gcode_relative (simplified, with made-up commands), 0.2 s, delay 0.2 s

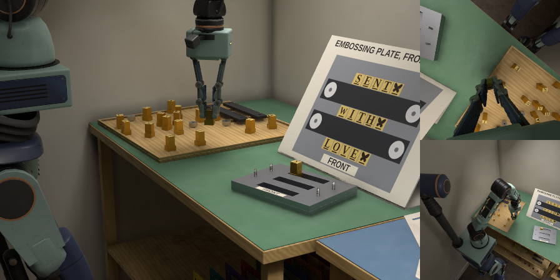R 424 -85 112, -2 1 -100, -78 63 2, 15. Base. Camera -292 -1476 498, 44 85 -28, 89 -46 -2

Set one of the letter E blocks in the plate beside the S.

G91 G1 X14.5 Y-53.9 Z-0.1 A0.3 B-0.1 C10.9 S0.3
